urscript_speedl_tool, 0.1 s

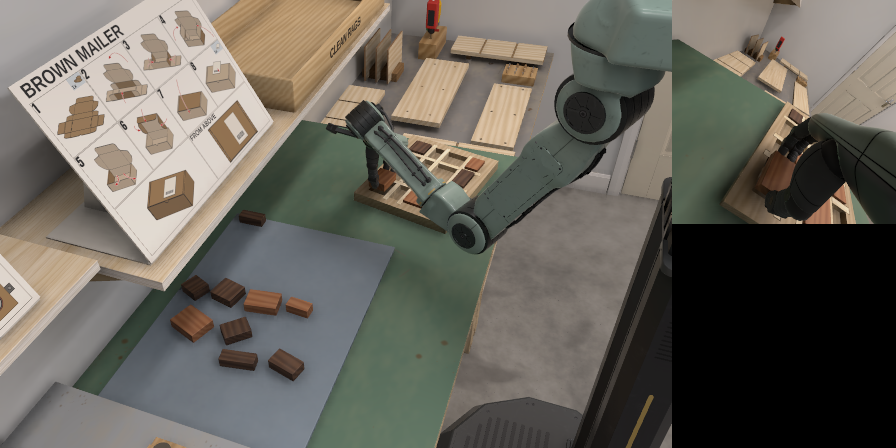R 91 983 1390, 0 100 1, 55 0 84, 56, tips 19 18 148, 31 93 150, 9 93 150, -14 52 68. Base. Camera 1050, -2 64 77, 100 3 0

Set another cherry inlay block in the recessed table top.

speedl(in_tool([-0.005, 0.001, 0.046, 0.00, 0.00, 0.00]), a=5)
rq_move(164)
set_thumb([0.010, 0.001, -0.008])
set_index([0.000, 0.000, 0.000])
set_middle([0.000, 0.000, 0.000])
set_ring([0.000, 0.000, 0.000])
set_base([0.000, 0.000, 0.00])
